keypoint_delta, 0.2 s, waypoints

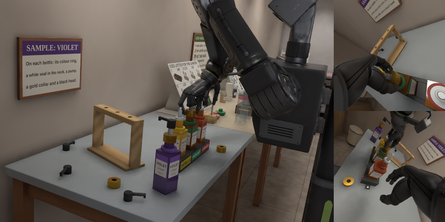R 197 278 1328, 0 100 0, -77 0 -63, 37, tips 13 15 104, 20 64 105, 5 64 105, -9 34 56, -18 33 50. L 107 276 1148, 1 100 0, 92 -1 39, 37, tips 13 -14 105, 20 -64 105, 5 -64 105, -9 -34 55, -18 -33 50. Base. Camera 1249, 2 24 97, 100 -9 0

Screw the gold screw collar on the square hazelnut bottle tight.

R499500500504500503497500497t500500500i500501499r500500500l500500500 L501500501481500514518499481t500500499i500505500m500505500r500500501l500500501 B500500500
